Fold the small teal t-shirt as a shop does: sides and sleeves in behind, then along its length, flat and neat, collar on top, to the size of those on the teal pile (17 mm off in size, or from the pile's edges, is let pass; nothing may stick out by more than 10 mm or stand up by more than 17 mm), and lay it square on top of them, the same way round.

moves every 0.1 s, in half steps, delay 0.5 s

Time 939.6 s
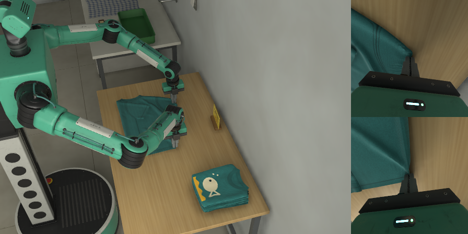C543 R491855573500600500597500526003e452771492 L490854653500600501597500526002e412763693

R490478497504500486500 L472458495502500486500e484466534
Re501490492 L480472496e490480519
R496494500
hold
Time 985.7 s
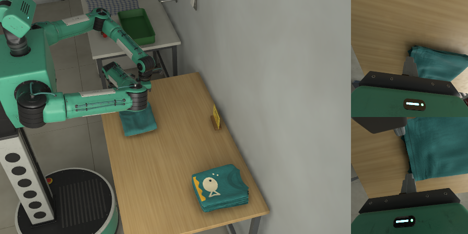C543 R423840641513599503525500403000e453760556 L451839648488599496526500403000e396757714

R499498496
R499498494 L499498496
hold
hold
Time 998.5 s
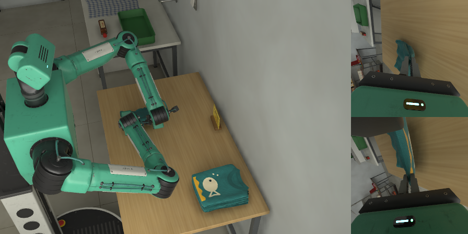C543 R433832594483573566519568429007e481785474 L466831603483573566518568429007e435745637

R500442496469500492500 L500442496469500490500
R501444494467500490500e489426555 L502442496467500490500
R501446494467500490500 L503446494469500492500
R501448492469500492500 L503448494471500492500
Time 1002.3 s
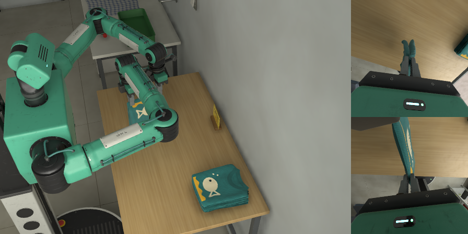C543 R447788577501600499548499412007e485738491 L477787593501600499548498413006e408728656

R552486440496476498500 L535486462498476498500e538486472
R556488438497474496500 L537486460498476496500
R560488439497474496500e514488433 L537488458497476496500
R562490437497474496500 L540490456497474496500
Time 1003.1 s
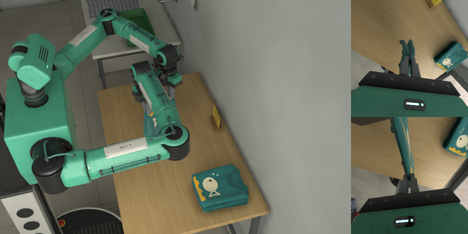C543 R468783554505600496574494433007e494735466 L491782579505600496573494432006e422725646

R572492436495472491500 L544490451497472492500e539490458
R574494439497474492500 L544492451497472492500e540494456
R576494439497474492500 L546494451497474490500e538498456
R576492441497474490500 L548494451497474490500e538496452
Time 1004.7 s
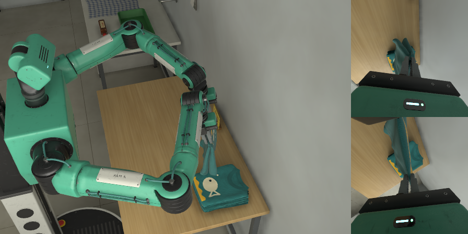C543 R530780508530595499595470498007e491733417 L531779542531595499595469498006e451721611

R557500483502488486500 L543502481502488486500
R555500482502490486500e497504492 L540500483502488486500
R550502484501490488500 L536502484501490488500
R546500487501492488500 L534500486501492488500
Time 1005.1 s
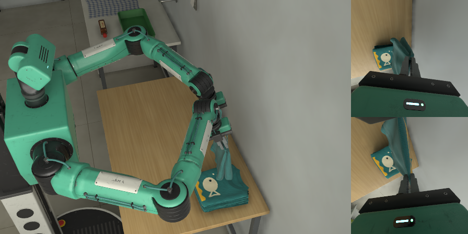C543 R545780502539592504592461508007e489735412 L541779536539592503591461509006e456722601

R542500489501492488500 L532500488503492488500
R537500490501494490500 L529500489503492490500
R533500492501494490500 L525500491501494490500
R529500493503494492500 L523500493501494492500
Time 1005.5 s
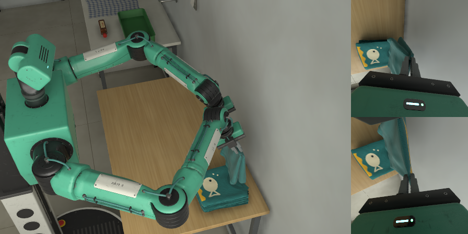C543 R557781498546588508587453516007e488736410 L551780531547588509587452516006e458723592

R523498495501496492500 L519500496501496492500
R512498497501498494500 L508498497500498496504
hold
R498496502500500500500
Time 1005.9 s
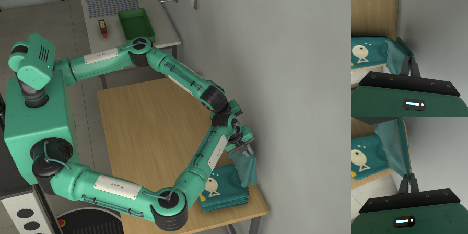C543 R566782495552585512582447519007e488738409 L558781528552584513582446519006e460725584

R496496502
hold
hold
hold
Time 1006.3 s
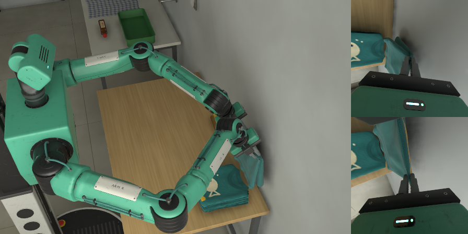C543 R571782494555582515579443521007e488739408 L562781527555582514580443521006e461726581

hold
hold
R496496503 L495498505
R495496505
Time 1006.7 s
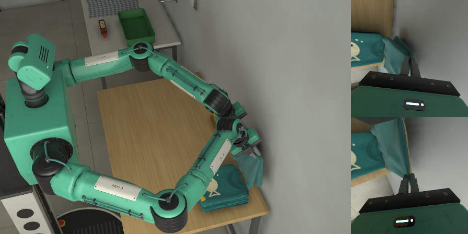C543 R571782494555582514580443521007e488739409 L562781527555582514580443521006e461726581

hold
hold
hold
hold
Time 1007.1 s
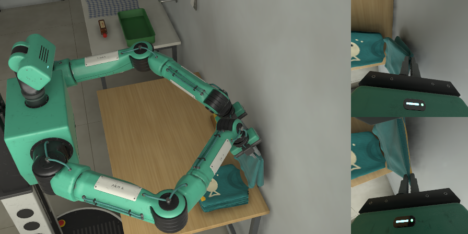C543 R571782494555582514580443521007e488739409 L562781527555582514580443521006e461726581

hold
hold
hold
hold
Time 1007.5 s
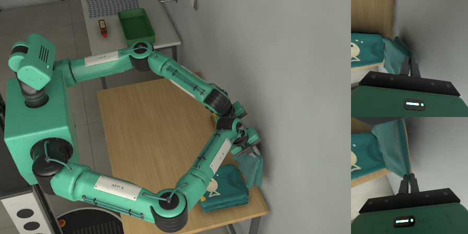C543 R571782495555582514580443521007e488739409 L562781528555582514580443521006e461726582

hold
hold
hold
hold
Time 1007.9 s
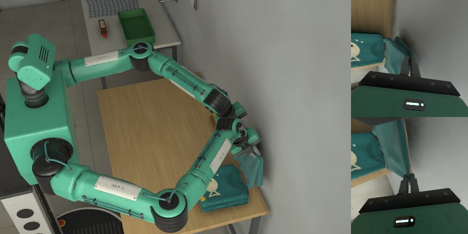C543 R571782495555582514580443521007e488739409 L562781528555582514580443521006e461726582

hold
hold
hold
hold
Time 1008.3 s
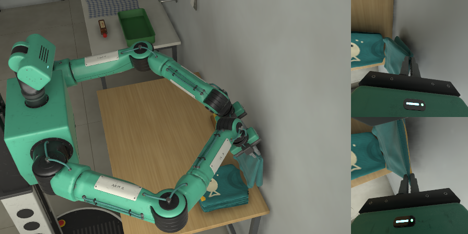C543 R571782495555582514580443521007e488739409 L562781528555582514580443521006e461726582

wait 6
R502500502 L500500504
R504504502 L503504504
R508506503 L507508505
R510508503 L508508503
R509510505 L510510503
R509512505 L509512505
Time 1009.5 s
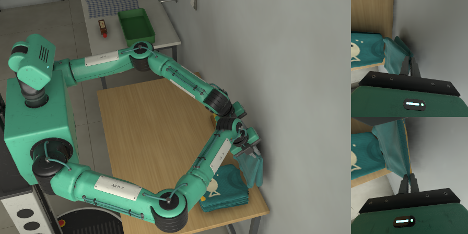C543 R571782495555582514580443521007e488739409 L562781528555582514580443521006e461726582

R508514503 L507514505
R506516503 L505516505
R502520502 L502520502
R500522502e503510508 L500522502
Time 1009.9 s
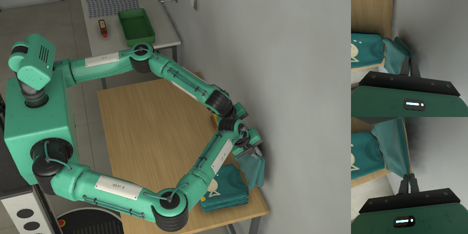C543 R573784495555582514580443521007e489740411 L564783528555582514580443521006e462728580

R498526502e503508508 L498526502500498498500
R498526502 L496528502
R496526500 L494526501
R494524499 L492522501
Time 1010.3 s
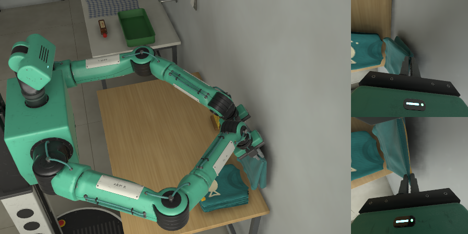C543 R575788496555582514580443521007e489742412 L566787529555582514580443521006e462731578

R486516498500500498500 L486518500
R476512495 L476514497500500498500
R468508494500500496500 L468510494e499494508
R466508494 L466506494500500498500e497492512
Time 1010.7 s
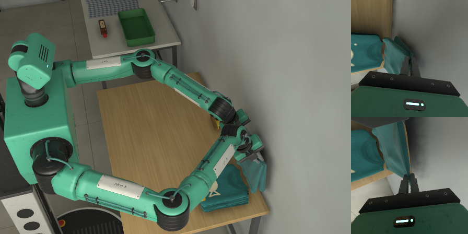C543 R575794496555582514580443521007e489744412 L566793529555582515579443521006e462734578

R469506492500500496500 L468504494502500496500
R473504493 L472504495
R474504495500500496500e495500489 L474506495500500498500
R476504495 L474504497500500498500
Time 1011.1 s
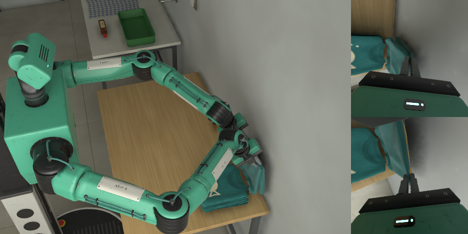C543 R572798495556582515579443521007e488746409 L563797528556582515579442521006e462734580

R478502497500500496500 L476502497500500496500
R478502497 L478502497500500496500
R480500496500500496500 L480502498500500496500
R482500496 L482500498
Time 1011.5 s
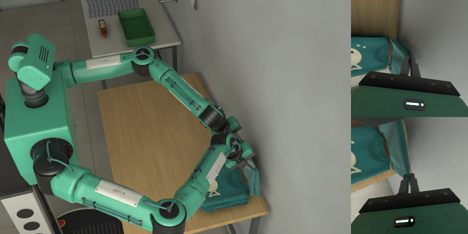C543 R566800493557580515578441520007e486747405 L558799526557580516578440521006e462733583

R484500498 L484498498500500498500
R486498498500500498500 L486498498500500498500
hold
hold
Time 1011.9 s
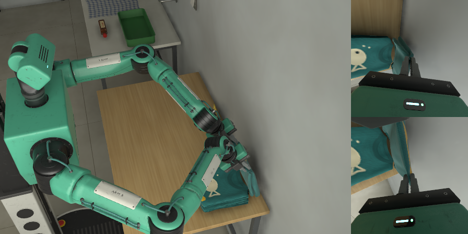C543 R562801492559579515577439520007e485747402 L553800525559579516576439520006e461732586

hold
R498498502
hold
hold
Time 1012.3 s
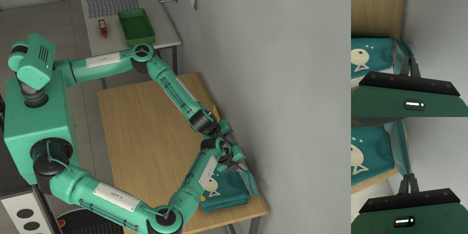C543 R560801492560578516576438520007e484747400 L551800525560578516576438520006e461731587

hold
hold
hold
R492498499500500498500 L492498499500500498500
R488500499500500496500 L488500499500500496500
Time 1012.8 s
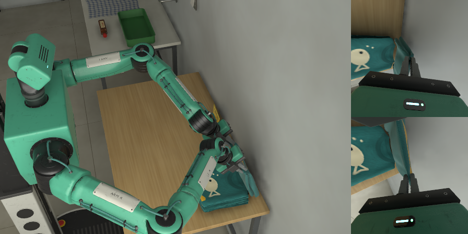C543 R560801492560578516576438520007e484747400 L551800525560578516576438520006e461731587

R484502498 L484502498
R482502498500500496500 L482502498500500496500
R480502496501500494500 L478504497503500494500
R478504495501500494500 L476504497
R476506495501500494500 L476504495501498494500e500498496
R474508495503500494500 L474506495501500492500e500498498
R472508495503498492500 L472508495503500492500e500502498
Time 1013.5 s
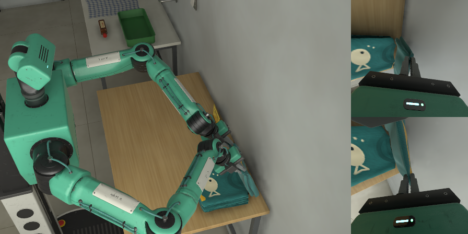C543 R558802491562577516575436519007e483748398 L549801524562577516574436520006e461731587

R470508494501500492500e490506485 L470510496503500492500e500504500
R471512492501500490500e490504485 L470512494501500492500
R470512494501500490500e490512487 L468514494501500492500
R468514494503500490500e488520486 L468516494503500490500
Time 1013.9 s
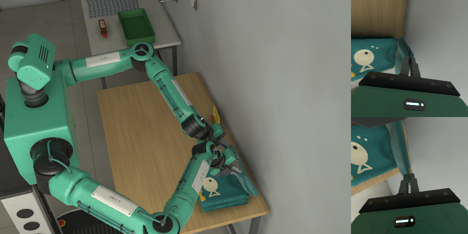C543 R553803490565574517572433519007e481750395 L545802523565574517572433519006e460730588

R468516494503500490500e488520486 L469516492503500490500
R471516492503500490500 L471516492503500490500
R471518492501500488500 L470518494503500488500
R472518495501500488500 L472518497503500488500
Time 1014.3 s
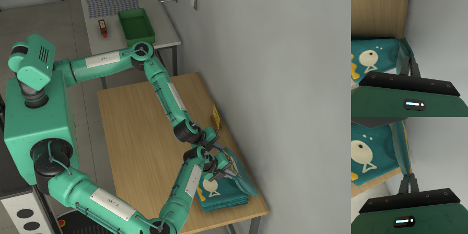C543 R548806488569570519568429518006e478752391 L539805521569570518568429518006e460731588

R474520495503500488500 L474520495503500488500
R478518495503500488500 L476520495501500488500
R478520495501500488500 L476520495501500490500
R478520497501500490500 L478518497503498490500
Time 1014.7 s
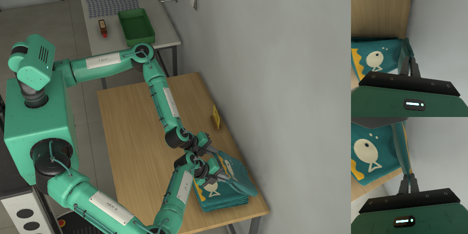C543 R542809487574565520563424516006e475756388 L533809520574565520563424516006e461733587

R482518498503502490500 L480520498503498490500e504518480
R484516496503502490500 L482518498503500490500e502514484
R484518498501500490500e494518497 L484516498501500490500e501514488
R486516498501500492500 L486514498501500492500
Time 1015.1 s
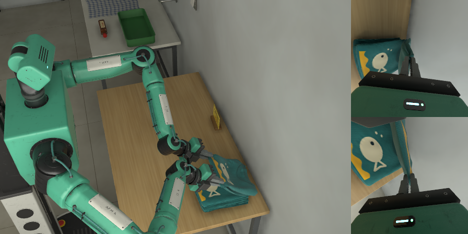C543 R537814485579558521556419515006e472760386 L528813518579558521556419515006e461736586

R488510499503500492500 L488510499503500492500
R488512499501500494500 L488514501503500494500
R492508499501500494500 L492508501501500494500
L496504502
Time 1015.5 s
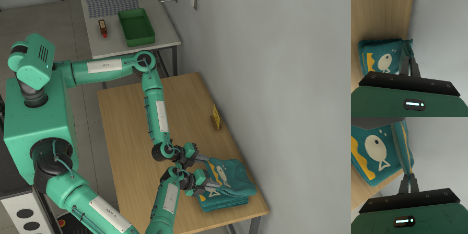C543 R534819484582552522551415513006e471765384 L525818518582552522551415513006e462740583

R496500502
hold
hold
hold
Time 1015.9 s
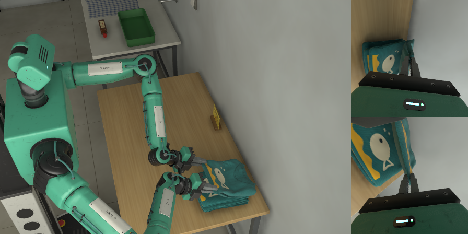C543 R532821484585548523546412512006e470767384 L523820517585548523546412512006e462742581

hold
R498500500 L496500500
R496502500500500498500 L494502499500500498500
R492504499500500496500 L492506499502500496500
R490506499501500494500 L490506499503500494500
R490508499501500494500 L488508499501500494500
R490510499501500494500 L488510501501500494500
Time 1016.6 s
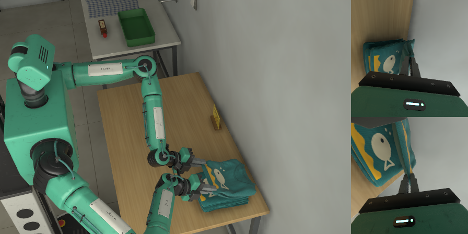C543 R531822484585547523546412512006e469767384 L523821517585547523546412512006e462742581

R488510499501500494500 L490510501501500494500
R488512499503500492500 L488512499503500492500e498532500
R488512499503500492500 L488512499503500492500e498536502
R486514498501500492500 L486514500501500492500e496540502
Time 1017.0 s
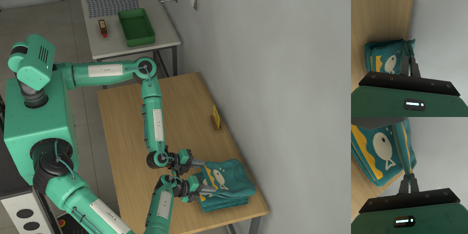C543 R530824484586545523543411511006e468769384 L521823516586545523543411511006e462744579

R488514499501500490500 L488514499501500490500
R488514497503500490500 L486514498503500490500
R488516497503500490500 L486516498503500490500
R488514497503500488500 L488512499503500488500e497534492
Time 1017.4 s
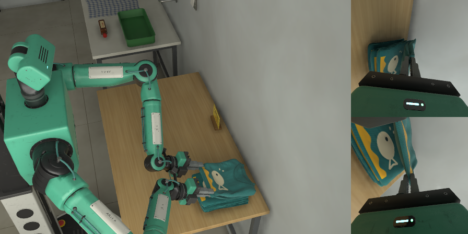C543 R528826483588541524539409510006e467772384 L519825516588541524539409510006e462750579

R488512499501502488500 L488514499503500488500e494542499
R488512499501502490500 L488514499501500490500e492544501
R490508499501500490500 L488510499501500490500e492536499
R488510499503500490500 L488510501503500492500e492534499
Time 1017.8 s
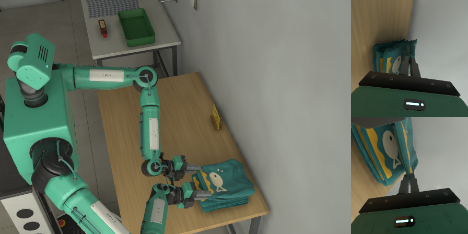C543 R526830482590535525534406509006e465775384 L517829515591535524534406508006e462755577

R490510499503500492500 L490510499503500492500e492532501
R492508499501500494500 L492508501501498494500e492530501
R492506499500500496500 L492506501501500494500e494522499
R492502499500500496500 L492504501
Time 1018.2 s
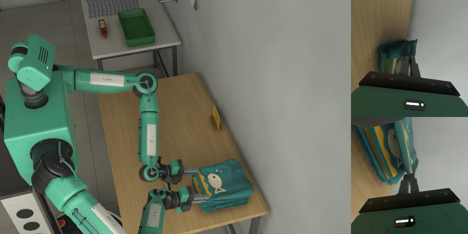C543 R524833482593528524527404507006e464779384 L515832515593528525527404507006e460763577

hold
L496498502500500498500
hold
R498498502
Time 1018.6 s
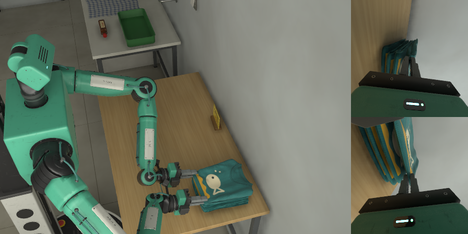C543 R523835481594523525522403506006e463781385 L514834514594523525522403506006e459769577

hold
hold
R496498500
L496498500
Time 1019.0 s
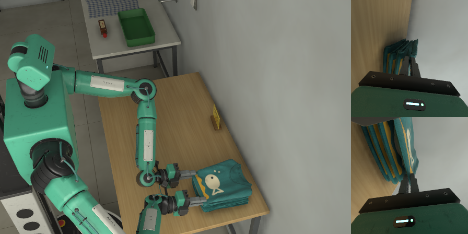C543 R522836481594521525521402506006e463782385 L513835514595521525520402505006e459769577

R494498499 L494498499
R494498499500500500510 L494498501500500500510
R496496502500500500504 L496498502500500500504
R498494502500500498506 L498496502
R498492502 L498494500500500500505
